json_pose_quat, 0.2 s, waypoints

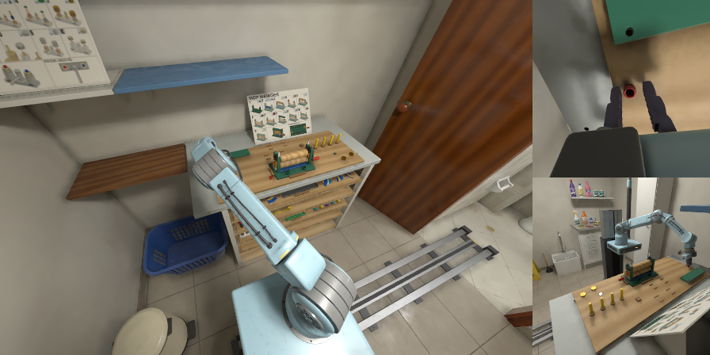R 775 179 890, 33 -1 -94, 1 -100 1, 28. Base. Camera 16 156 1543, 65 -25 -72, -35 -94 0
{"arm": {"position": [0.775, 0.179, 0.890], "rotation": [0.004, 0.986, 0.006, 0.169], "gripper": 0.028}, "base": [0.000, 0.000, 0.000]}

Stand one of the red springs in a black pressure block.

{"arm": {"position": [0.775, 0.177, 0.882], "rotation": [0.004, 0.986, 0.006, 0.167]}}
